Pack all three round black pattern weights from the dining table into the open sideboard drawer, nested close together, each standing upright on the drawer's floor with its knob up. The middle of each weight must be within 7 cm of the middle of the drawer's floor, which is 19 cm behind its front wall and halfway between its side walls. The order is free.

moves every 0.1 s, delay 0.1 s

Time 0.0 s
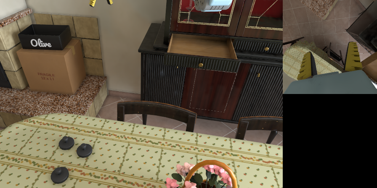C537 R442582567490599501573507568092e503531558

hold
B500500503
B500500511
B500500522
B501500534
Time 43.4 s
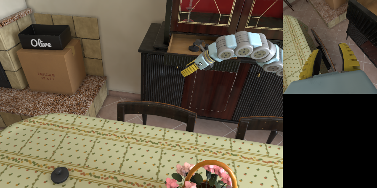C537 R556642476440573532547499588055e648616461

R496543459499491501500
R499545464500492500500
R500543467500493500500
R500537471500495501500
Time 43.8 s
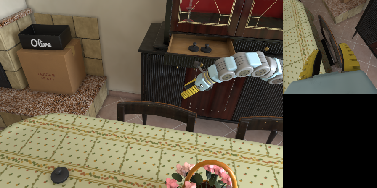C537 R554661459437574524535499594055e651625452

R501532475499496501500
R501526480499497501500
R500519485500498501500
R500510491
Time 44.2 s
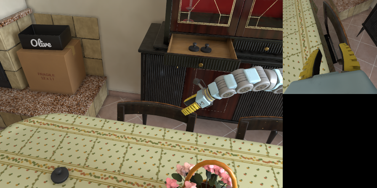C537 R555674449435573520530500595055e653631446

hold
hold
hold
hold
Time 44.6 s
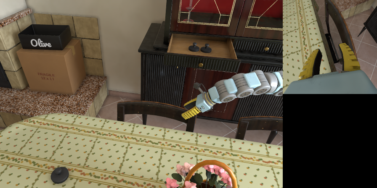C537 R555676447435573520530500595055e653631446

B504499502
B510497505
B516495508
B522494511
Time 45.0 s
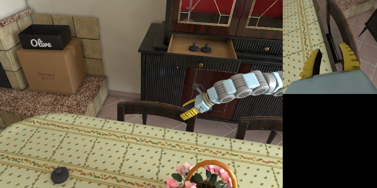C537 R551676446434573519529500596055e649631445

B528492514
B534490516
B539488519
B544486522
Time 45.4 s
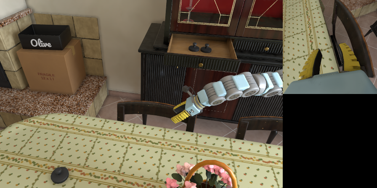C537 R536676438433573516524500597055e635631443

B549484524
B553481526
B556479528
B558477529
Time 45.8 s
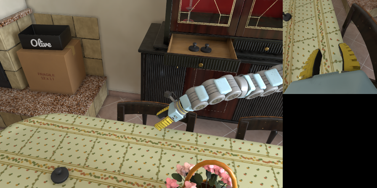C537 R514676427432573511516500599055e612631439

B560474530
B562471532
B563469533
B563468533
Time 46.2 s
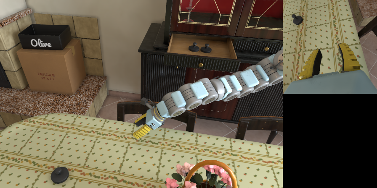C537 R488676413432573504506500600055e585631434

B563466532
B561465532
B559464532
B556463531
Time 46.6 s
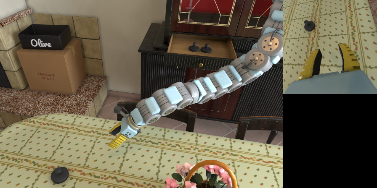C537 R463676398432573497496500600055e557631430

B553463530
B550464528
B546465527
B542467525
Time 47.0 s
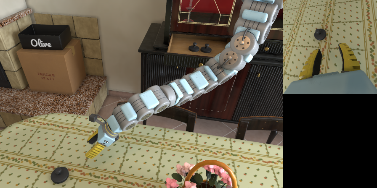C537 R443676387432573491487500599055e534631426

B537469523
B532472520
B528475517
B524478515
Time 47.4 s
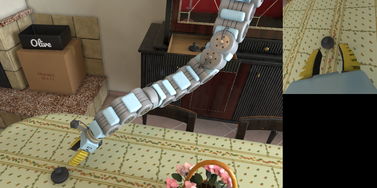C537 R430676379433573487481500598055e518631424

B519482513
B514486509
B510491506
B505496503
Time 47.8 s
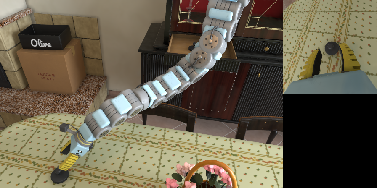C537 R424676375433573485478500598055e510631423

hold
hold
hold
hold
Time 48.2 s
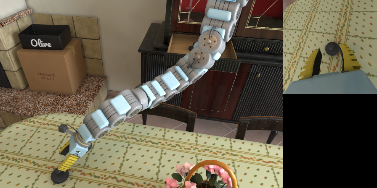C537 R424676375433573485478500598055e510631423

hold
R495508499
R490517498
R489521497
R490523498
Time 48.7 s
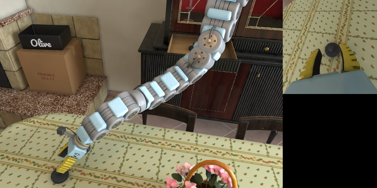C537 R421681374433573484478501598055e508631419

R492521499
R493517499500500500486
R495515500
R497511500
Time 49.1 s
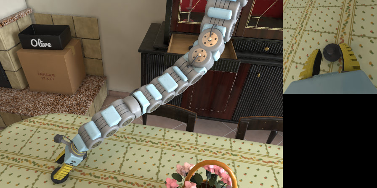C537 R417690373434573484478501598051e506630414

hold
R500500499
R500500500500500500460
R500500500500500500460
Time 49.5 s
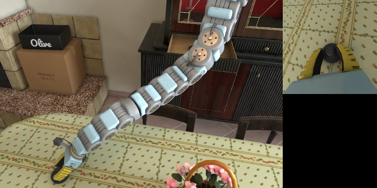C537 R417692373434573485478500598038e506630413

R500500500500500500468
hold
R499500500
R499495500
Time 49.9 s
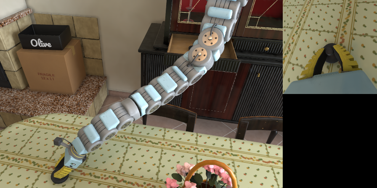C537 R417692373434573485478500598019e506630414

R499488500
R498479499
R498473499
R499470500
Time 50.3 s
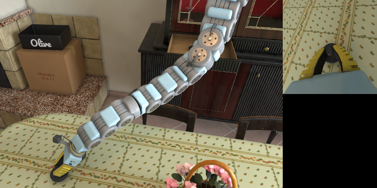C537 R417686373434574485478500598019e506629416

R499470501
R498474500
R499480500
R499487499
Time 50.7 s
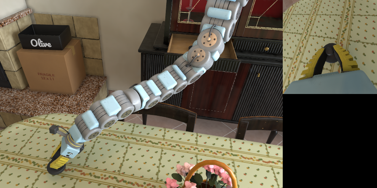C537 R417674373434573485478500598019e505626418

hold
hold
hold
B499500500
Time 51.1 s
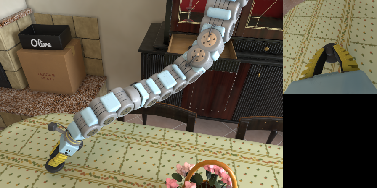C537 R417672373434573485478500598019e505626418

B497503498
B494507495
B489511492
B484516490
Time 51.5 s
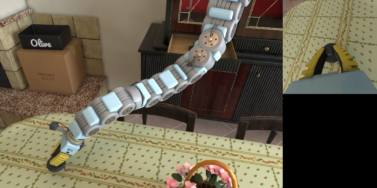C537 R419672375434573486479500598019e508626419

B479521487
B474524483
B470528480
B466532478
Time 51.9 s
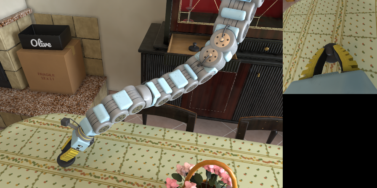C537 R429672382433573489484500599019e520626421

B461534476
B458536474
B454538472
B450539470
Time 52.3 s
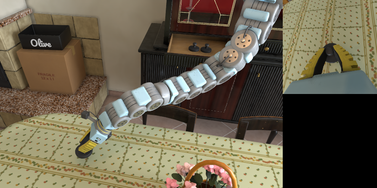C537 R446672392432573494492501600019e540626424

B447540469
B445539468
B442539468
B441538467
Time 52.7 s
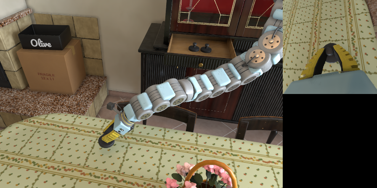C537 R469672407432573501502500600019e565626429

B440537467
B439535467
B439532468
B440530469
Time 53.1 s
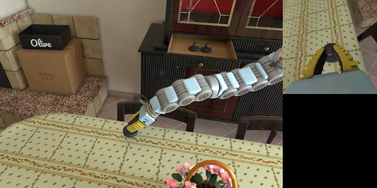C537 R495672422433573508512500599019e593626434

B442528470
B444525471
B447522473
B452519475
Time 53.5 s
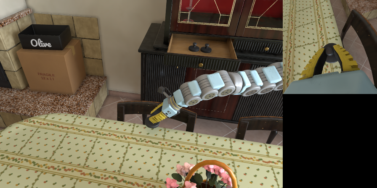C537 R519672436434573514521500598019e618626439

B456516478
B460513480
B465512482
B471510485
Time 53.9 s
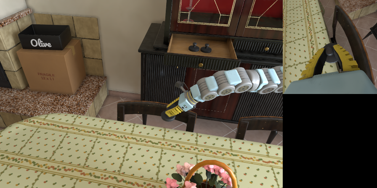C537 R537672446435573518527500596019e636626443

B476506488
R499498501501500500500 B482504491
B489504495
B495502498
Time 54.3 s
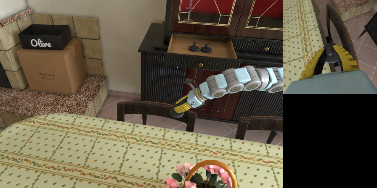C537 R546672450435573520530500595019e644626444

hold
hold
hold
hold
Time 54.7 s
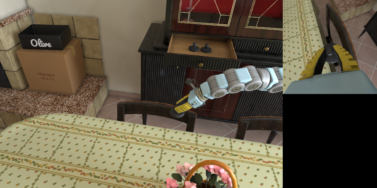C537 R546672450435573521530500595019e644626444

hold
R498486504500501500500
R496473509500503501500
R493462516500504501500
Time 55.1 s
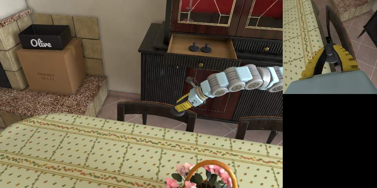C537 R545666452435573522532500595019e644624445

R494455522500506501500
R496449529501508501500
R498447533501509501500
R502450539501510501500
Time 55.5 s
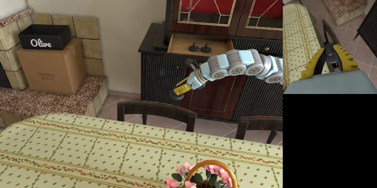C537 R544646463437572529542500591019e640613451

R505452543501511501500
R508456547501513501500
R512461550501514501500
R516467553501513501500
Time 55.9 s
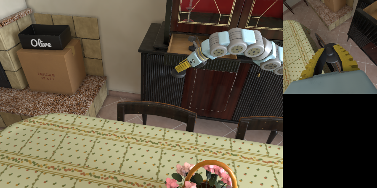C537 R548627483442571541557500582019e638603460

R520473555501514501500
R523477556501514501500
R525481555500514500500
R528488557500514500500
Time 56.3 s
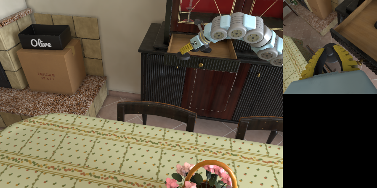C537 R557617507451571552573500568019e640597472

R529493556501514501500
R532500554501513500500
R533505551500513500500
R532511546500511500500
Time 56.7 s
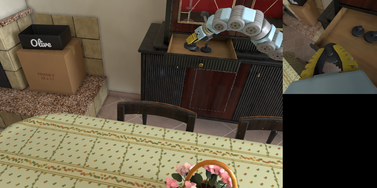C537 R571617531462570561585500552019e646596484

R531515540500509499500
R529519534500509499500
R526520529500508500500
R522521522500506500500
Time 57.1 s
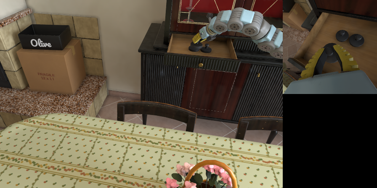C537 R583626547471571565591500541019e654601493

R520522518500504500500
R515523512500503500500
R512521510500502500500
R507518507
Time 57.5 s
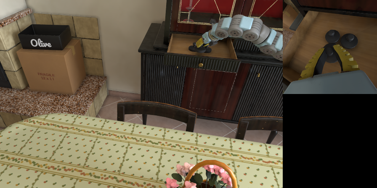C537 R591636554475571566593500536019e660607497

R503516505
R501512503500500500500
R500508502
R500505501
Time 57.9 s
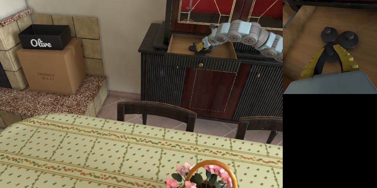C537 R592643556475571566593500536019e661610497

R500503500
hold
R501501499
hold
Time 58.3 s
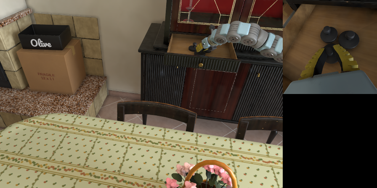C537 R592643556475570566593500536019e661611497

hold
R500499499
hold
R500499500
hold
R500499500
hold
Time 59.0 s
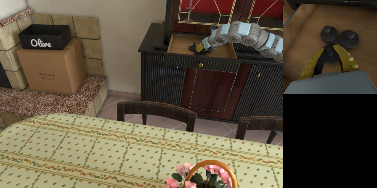C537 R592643556475571566593500536019e661611497

hold
hold
hold
R500500500500500500526
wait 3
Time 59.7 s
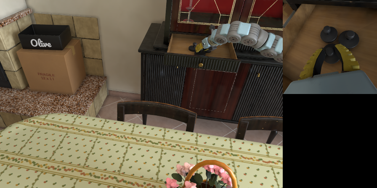C537 R592643556475571566593500536041e661611497

R501496497500500500512
R503488493
R504479488500500500539
R504469483
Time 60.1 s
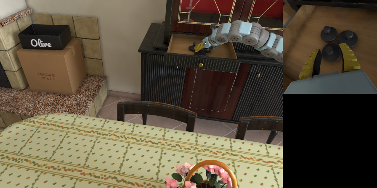C537 R593639553475570566593500536059e663609497

R500464482
R491461483500500500500
R484463486
R480468489
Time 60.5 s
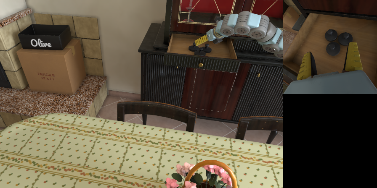C537 R591624546474570567593500536092e659600495

R481473491500501500500
R485480494
R490487496
R495493497
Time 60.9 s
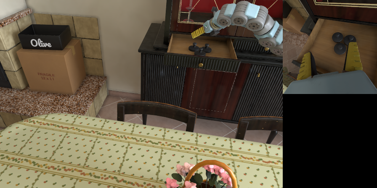C537 R584613543475570567594500535092e650593490

R499499499
hold
R500500500
hold
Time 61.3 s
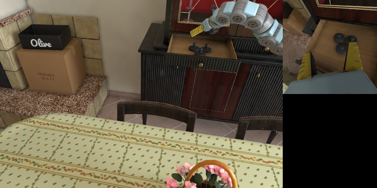C537 R583612542475570567594500535092e650593489

hold
hold
hold
hold
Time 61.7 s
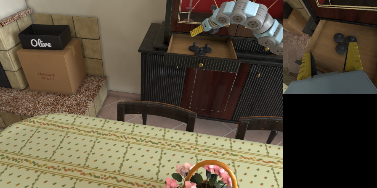C537 R583612542475570567594500535092e650593489

hold
hold
hold
hold
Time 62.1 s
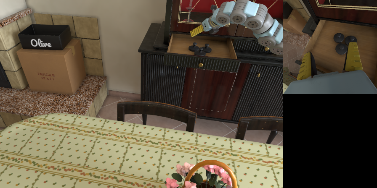C537 R583612542475570567594500535092e650593489

done
